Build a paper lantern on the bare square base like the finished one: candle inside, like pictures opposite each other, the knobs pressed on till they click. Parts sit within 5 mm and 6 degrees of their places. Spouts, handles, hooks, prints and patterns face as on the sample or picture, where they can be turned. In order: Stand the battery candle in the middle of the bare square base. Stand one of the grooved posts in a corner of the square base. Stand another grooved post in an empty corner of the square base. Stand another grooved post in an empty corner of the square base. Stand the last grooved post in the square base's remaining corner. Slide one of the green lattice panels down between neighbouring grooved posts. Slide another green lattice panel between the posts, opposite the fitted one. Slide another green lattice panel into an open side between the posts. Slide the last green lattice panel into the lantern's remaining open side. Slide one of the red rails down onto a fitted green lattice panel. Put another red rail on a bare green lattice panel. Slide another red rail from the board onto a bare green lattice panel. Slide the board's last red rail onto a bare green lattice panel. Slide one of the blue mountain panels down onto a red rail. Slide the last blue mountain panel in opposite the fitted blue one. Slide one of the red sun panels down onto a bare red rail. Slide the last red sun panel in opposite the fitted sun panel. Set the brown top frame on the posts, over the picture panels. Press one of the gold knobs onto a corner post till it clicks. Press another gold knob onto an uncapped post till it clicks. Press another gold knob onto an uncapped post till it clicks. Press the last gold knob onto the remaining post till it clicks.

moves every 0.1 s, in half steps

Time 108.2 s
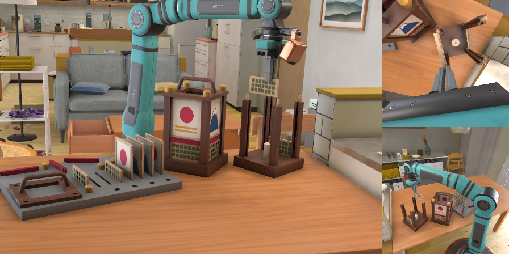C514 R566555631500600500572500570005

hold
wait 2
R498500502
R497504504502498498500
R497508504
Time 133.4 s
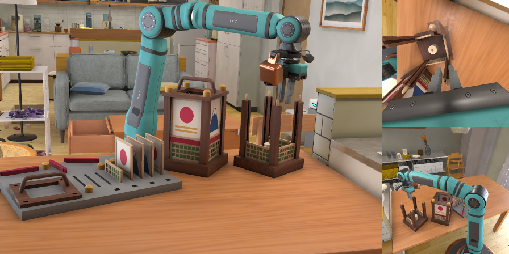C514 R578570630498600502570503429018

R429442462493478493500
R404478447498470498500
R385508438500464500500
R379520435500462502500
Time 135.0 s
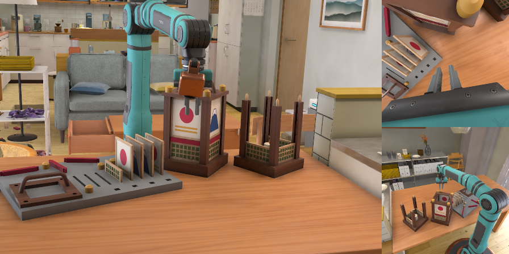C514 R501577595501600500600499505018

R362524474500460502500
R362524476500460502500
R361526480500460502500
R363526481500462502500
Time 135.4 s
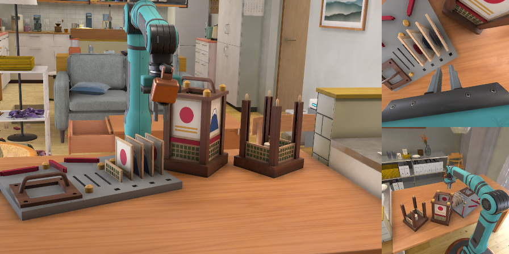C514 R478582591501600500596499528018

R367534481500462502500
R373548482500464502500
R391574485500468502500
R413596489500476502500
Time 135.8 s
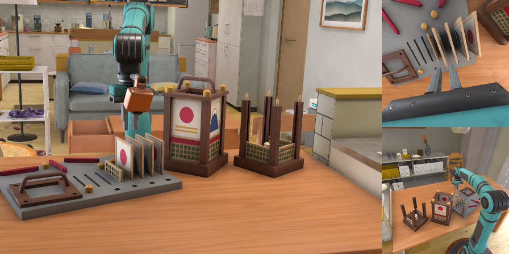C514 R457589588501600500588499547018

R442612494500484502500
R468614499
R488596500
R496572501
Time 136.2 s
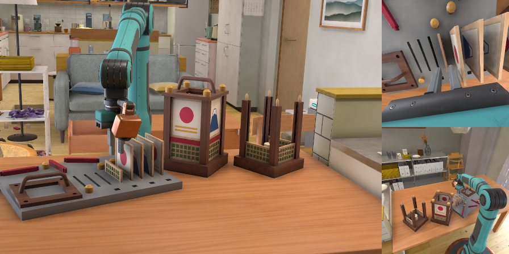C514 R449608587500600500585500553018

R500540502
hold
hold
hold
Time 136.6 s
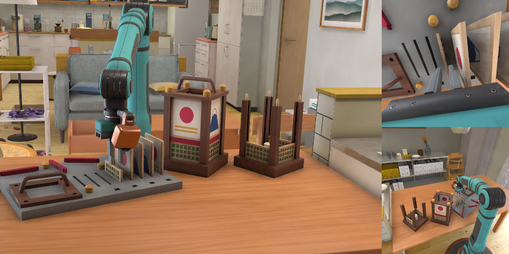C514 R449613587500600500585500553018

hold
hold
hold
R504498503
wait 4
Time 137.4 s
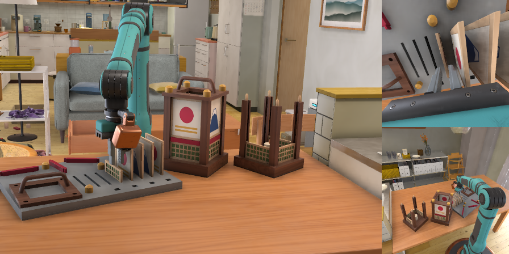C514 R449614587500600500585500553018

R501508504500498498500
R501520504
R501528504500498498500
R500528502
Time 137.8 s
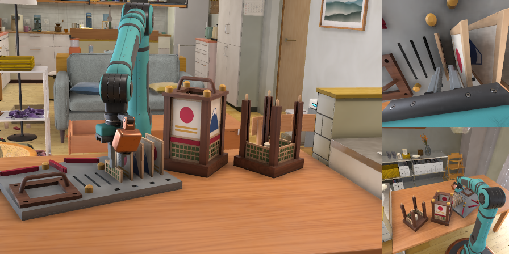C514 R449617587501600500584499554018

R500518502
hold
hold
hold
R500498502500500500495
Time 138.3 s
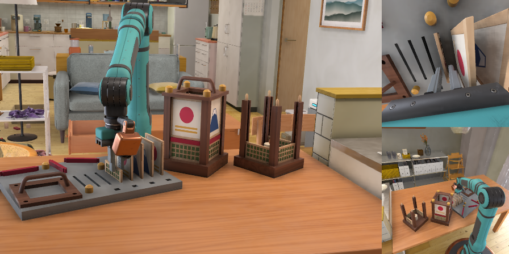C514 R449619587501600500584499554018

hold
hold
R502498502500500500496
hold
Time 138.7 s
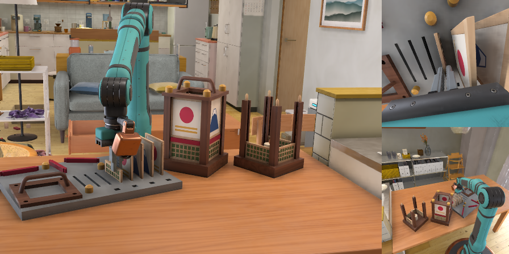C514 R449619587501600501584499554007

R502496502500500500497
hold
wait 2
R500498502
R500498502498500500505
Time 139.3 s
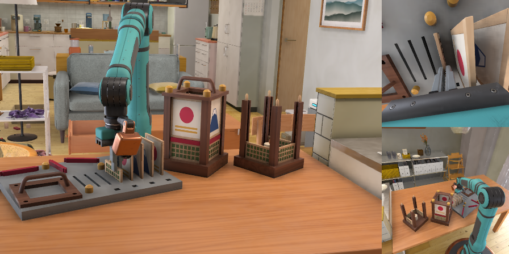C514 R449619587501600501584499554005

hold
hold
hold
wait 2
R502498502500500500513
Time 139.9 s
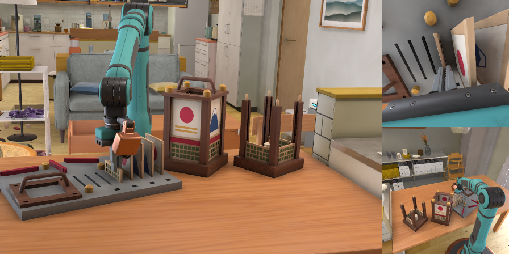C514 R449619587501600500584499554005

hold
hold
hold
R500496502502500500500
R500496502508500501500
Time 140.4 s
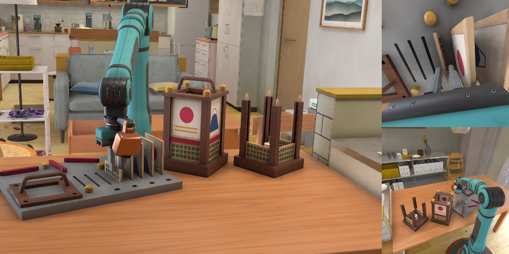C514 R449619587501600500584499554018

R500496502510502502500
hold
hold
R499498504500500500500
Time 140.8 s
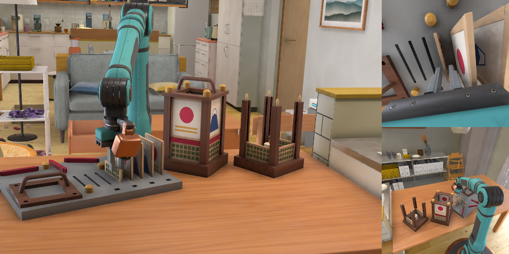C514 R449619587501600505584497554018

R500498502
hold
R502498502500500500495
hold
R502496502500500500495
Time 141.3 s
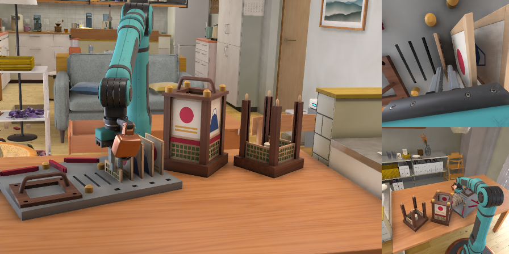C514 R449619588501600505584497554013

R500496502500500500496
R500496502500500500497
hold
R502498502498500500497
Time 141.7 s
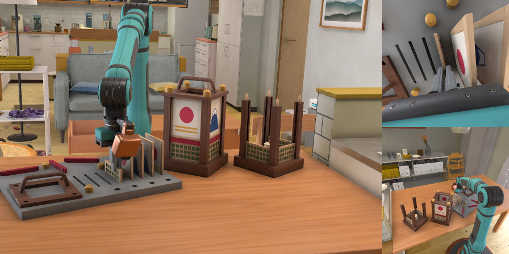C514 R449619588501600505584497554006

hold
hold
R502498502500500500505
hold
hold
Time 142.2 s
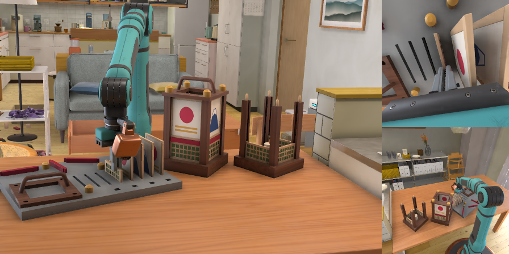C514 R449619588501600505584497554005

R500498502
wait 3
R502474502
R502448502
R502412502
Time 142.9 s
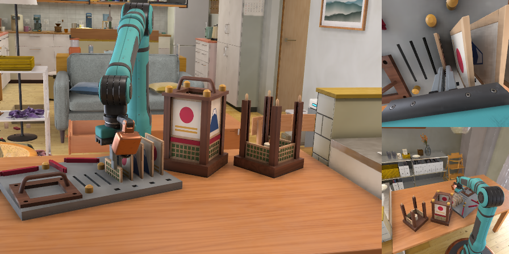C514 R449616587501600504584497554005

R502386502
R503368505
R509360508500502500500
R518360513500506500500
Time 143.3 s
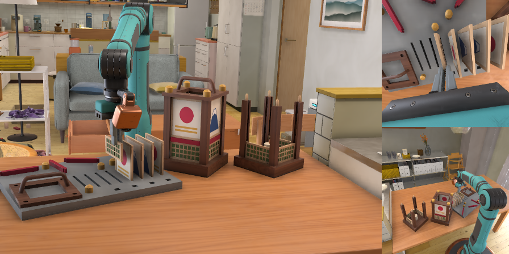C514 R450596588501600504584497553005

R529362519500510500500
R544368530500516500500
R556372538500520500500
R569382546498526500500
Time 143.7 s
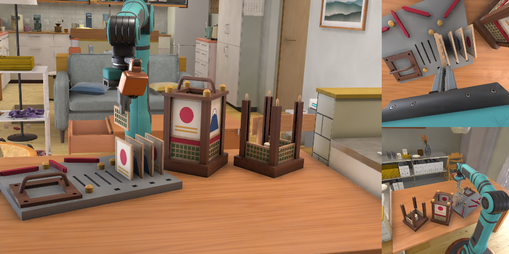C514 R456573592501600504588497547005

R579392550498528500500
R588402556498532500500
R593410561498534500500
R597414563498536500500
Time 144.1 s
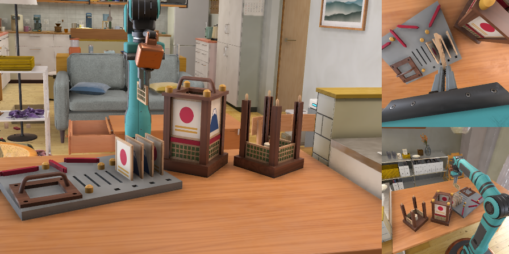C514 R470556600501600502595498530005

R599418564498536500500
R601424564498536500500
R604430567500538500500
R608438571500540500500
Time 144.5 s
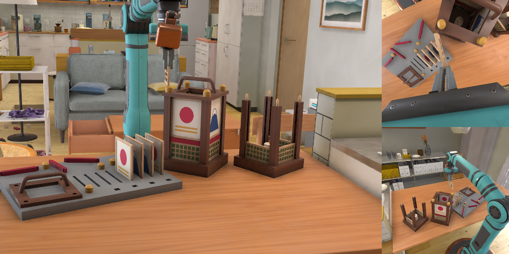C514 R487544610501600501600499509005

R611448572500540500500
R615460573500542500500
R617472575500542500500
R619484575500542500500
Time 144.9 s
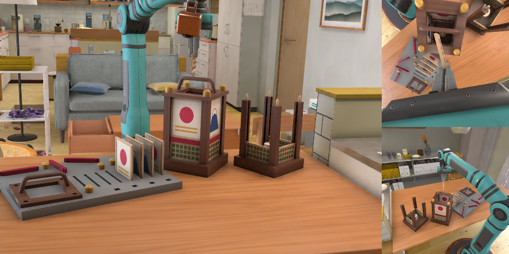C514 R506536622500600500599500485005

R621496577498544498500
R621512577500544498500
R619524575500544498500
R617534575500542498500
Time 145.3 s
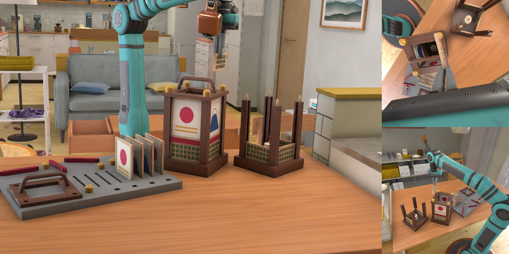C514 R526537634500600499592500461005

R615538573500542498500
R615542574500542498500
R613544572500540498500
R601550564500536498500
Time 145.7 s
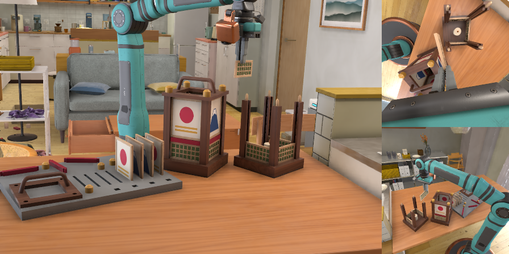C514 R545544646500600499580499440005

R582556553500530498500
R553558533500520498500
R529554519
R511536508500504498500
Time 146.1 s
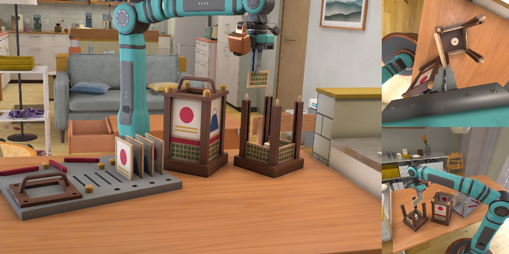C514 R557553653500600499571499429005

R503518505
hold
hold
hold
hold
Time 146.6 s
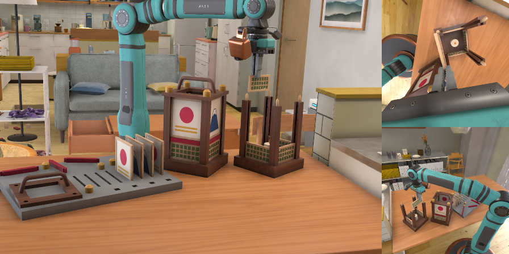C514 R557556654501600499570499429005

hold
R496498499
hold
hold
R496498501
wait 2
R498500502502500498500
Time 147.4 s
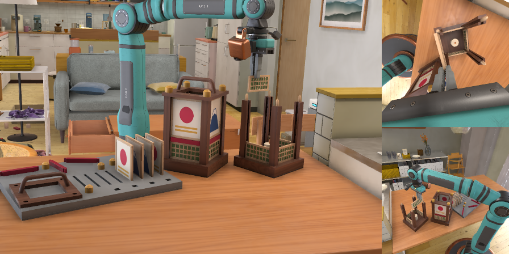C514 R557556653501600499570499429005

R498502502505500495500
R498506502505502493500
R498508502
R498510502
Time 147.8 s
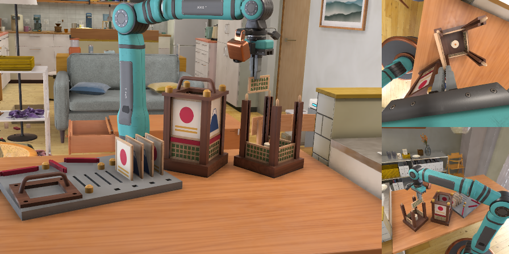C514 R557557653504600501570498428005

R498512502502500498500
R498512500
R498510500
R498510500
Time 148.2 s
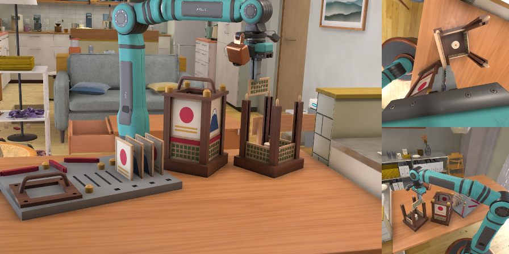C514 R557559653504600502570499428005

R498510502
R498512502
R498512502
R498512502
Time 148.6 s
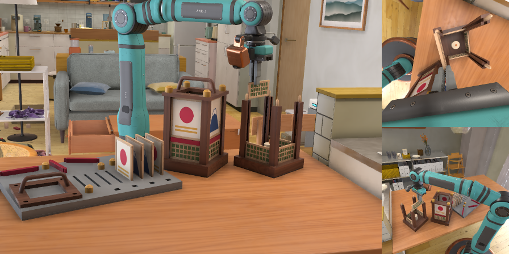C514 R557561653504600502570499428005

R498512502
R498508502
hold
hold
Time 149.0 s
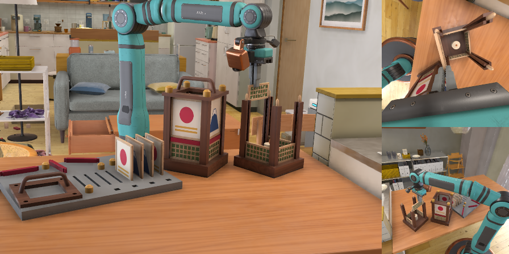C514 R557563653504600502570499428005

hold
R498520502500500502509
R498544502502500502500
R498562502510498510500
R498566502519498519500
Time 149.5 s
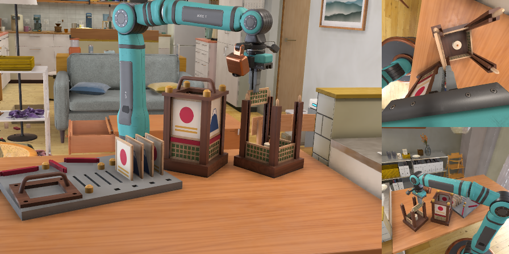C514 R557569654502600504570501429006

R500566502526498527500
R499566504531498532500
R499564504531498532500
R497562504529498529509
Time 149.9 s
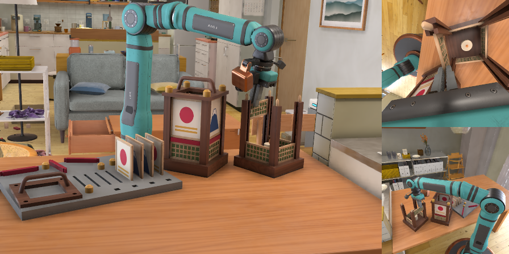C514 R557581654486597520569524431007

R497564504521498520500
R497566504512500512500
R499570504
R499570504
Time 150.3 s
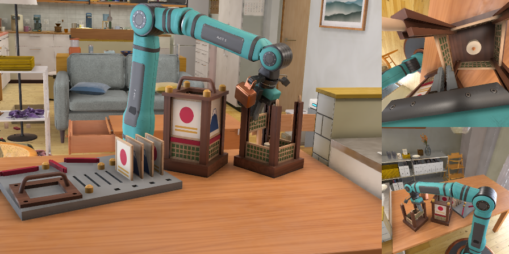C514 R557592654477593528566536434007

R498572502
R498570502
R498566502
R498556502
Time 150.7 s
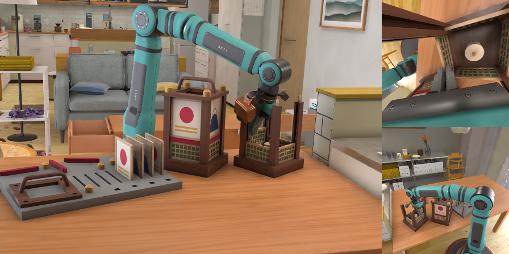C514 R557604654477593529566537434007

R498544502
R498530502
R498516502
hold
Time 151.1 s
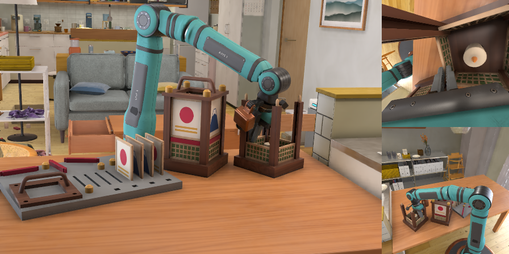C514 R557610654477593529566537434007

R498502500
hold
hold
hold
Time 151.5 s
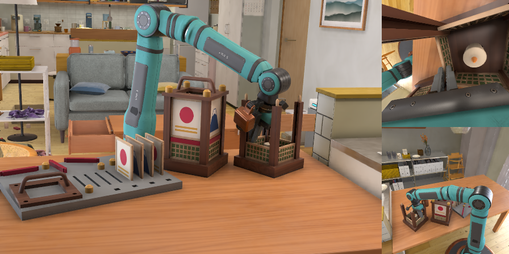C514 R557611654477593529566537434007

R498498502
hold
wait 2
R498498500500500500511
hold
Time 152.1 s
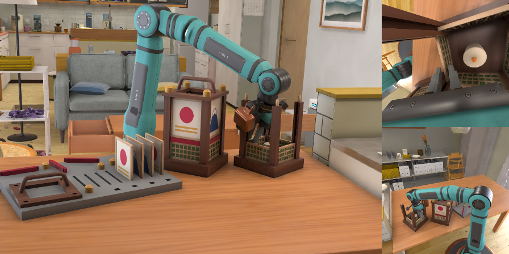C514 R557611654477593529566537434018

hold
R498496502
hold
hold
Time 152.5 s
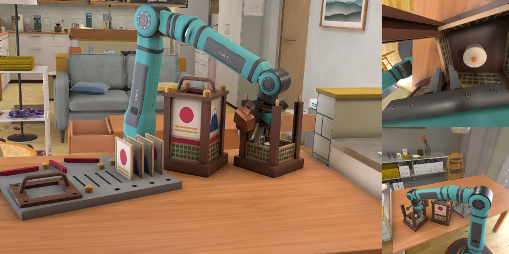C514 R557611654477593529566537434018

hold
hold
R498476500
R498452500
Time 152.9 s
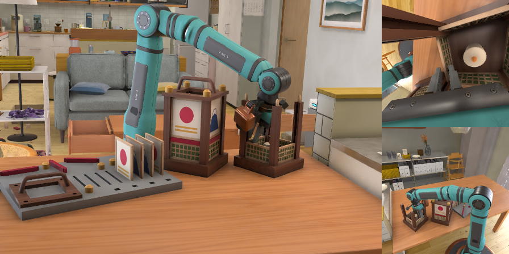C514 R557609654477593529566537434018

R496424499
R496410501
R496400499
R496398499498500498500
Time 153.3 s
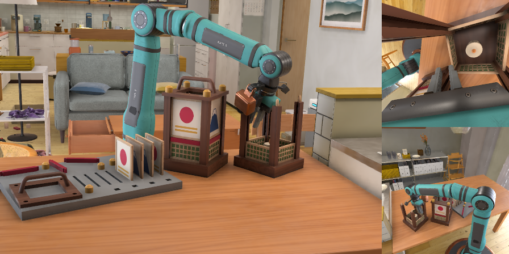C514 R557595654477593528566536434018

R496404499493500493500
R496412499485500483500
R496420499476500476500
R496424499469502468500
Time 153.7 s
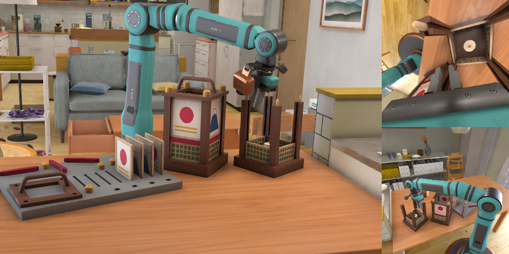C514 R557580654486597519569523431018

R498422500467502466500
R496418499467502468500
R480406499476500476500
R456400498486498487500
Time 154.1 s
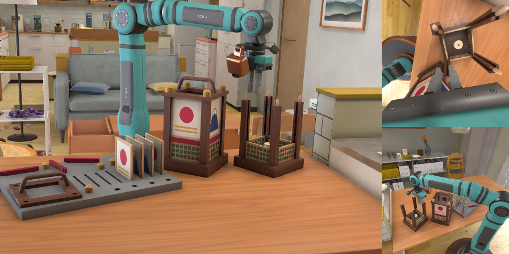C514 R555566653503600503570500429018

R419412498495494495500
R391434500498490500500
R370450502498490502500
R362458503498488502507
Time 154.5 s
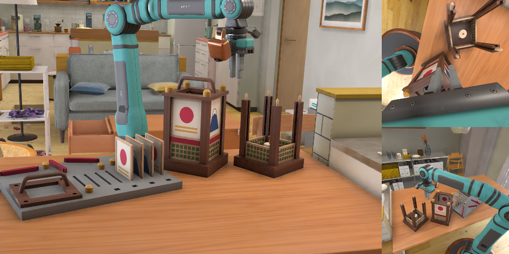C514 R538555653503600501574498433021

R360460502499488504500
R360462500499488504500
R360464498499490504500
R361470496499490504500
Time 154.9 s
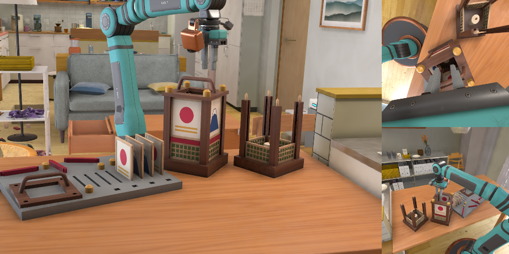C514 R515549653502600501578499438025

R359476494499488504500
R358486490497488504500
R357500484497488504500
R359514480497488504500
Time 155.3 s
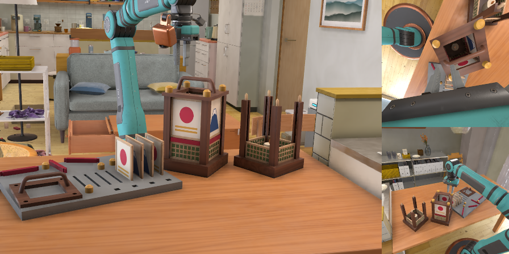C514 R491547651502600500582499443025

R365532473499488504500
R372548468500488502500
R381566461500490502500
R389580459500490502500
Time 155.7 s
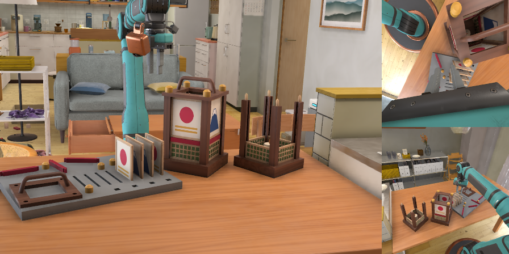C514 R470555646501600501586499449025

R402592457497492504500
R410602456497492504500
R422612460500492502500
R431620464500494502500
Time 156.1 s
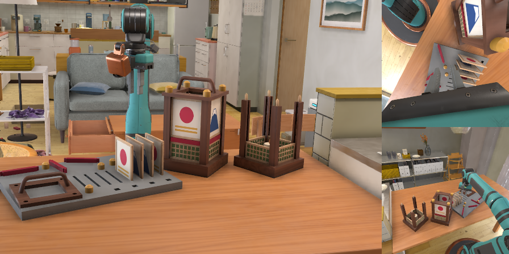C514 R456572639501600500588499453025

R442628470500494502500
R453632476
R464636484
R475638490500498500500
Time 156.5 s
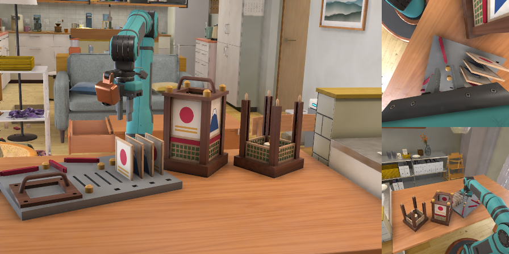C514 R448595635500600500589500455025

R487634496
R494626499
R498602500
R498574502
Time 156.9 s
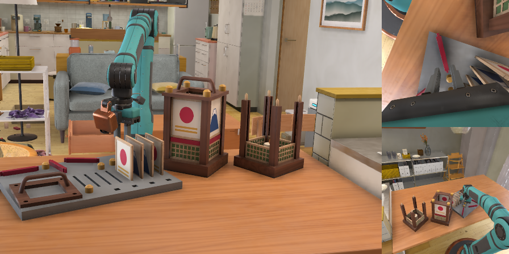C514 R447615634501600501589500455025

R500542502
hold
hold
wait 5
R502498502
